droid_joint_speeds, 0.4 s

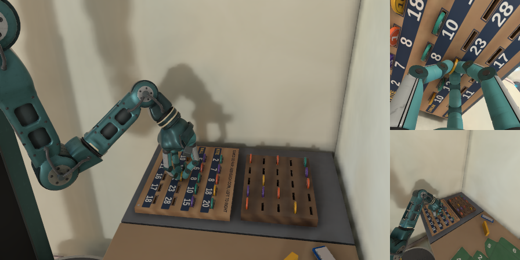R joints -52 3 121 -26 -91 -146, 332 244 32, 3 1 -100, -98 -18 -3, 1, tips 0 -12 153, 6 4 152, -7 4 152. Torso joints 523. Base. Camera 679 -511 628, -32 81 -49, 94 35 -4

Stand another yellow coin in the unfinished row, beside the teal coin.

[-0.01, 0.01, 0.02, 0.00, -0.03, -0.01, 0.95, 0.000, -0.020, 0.006, 0.022, 0.012, 0.008, -0.017, 0.011, 0.007, 0.000, 0.000, 0.000, 0.000]
